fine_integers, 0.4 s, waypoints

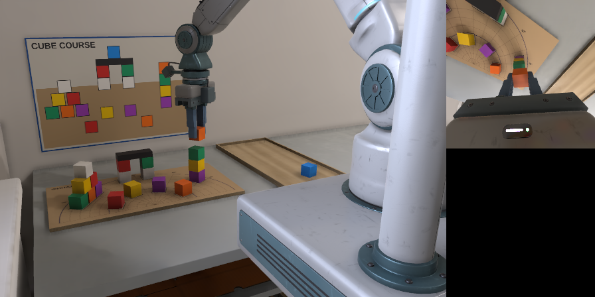R 575 119 141, 1 -1 -100, 57 -82 1, 29. Base. Camera -318 469 382, 87 -41 -29, -43 -90 -1
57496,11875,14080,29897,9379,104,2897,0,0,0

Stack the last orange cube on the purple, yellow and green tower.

57438,12208,13806,29914,9395,109,44,5,1,-2
